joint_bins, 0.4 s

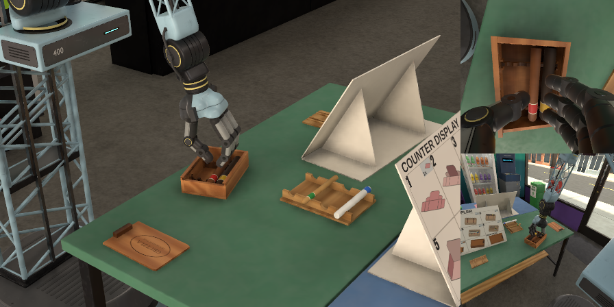R joints 8 41 6 123 9 5 -28, 644 -2 74, 20 7 -98, 94 27 21, 20, tips 0 -23 176, 30 20 178, 0 20 178, -30 20 178. Torso joints 605. Base. Camera 1597 -1250 893, -52 72 -46, 82 57 -4

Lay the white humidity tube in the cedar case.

99 135 102 81 133 176 153 33 128 128 128 128 128 128 128 128 128 128 128 128 128 128 128 128
